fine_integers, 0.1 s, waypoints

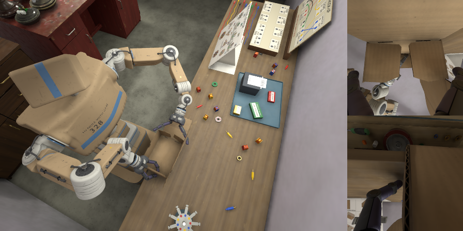R 443 -125 820, 63 0 -78, -1 100 0, 11, tips 0 -14 145, 0 14 146. L 436 70 861, 1 -93 -37, 100 1 0, 126, tips 0 102 127, 0 -102 128. Base. Camera 605 -187 1785, -20 39 -90, 91 41 -3
44256,-12477,81967,-100,24642,15,1144,0,-1364,14496,0,1440,14617,43619,7047,86079,14777,14844,-10018,12610,0,10153,12655,0,-10236,12850,0,0,0

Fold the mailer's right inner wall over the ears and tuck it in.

44327,-12497,81900,-128,24490,-41,1255,0,-1397,14492,0,1475,14590,43572,7024,86090,14930,14845,-10045,12563,0,10152,12660,0,-10263,12802,40,-9,-2
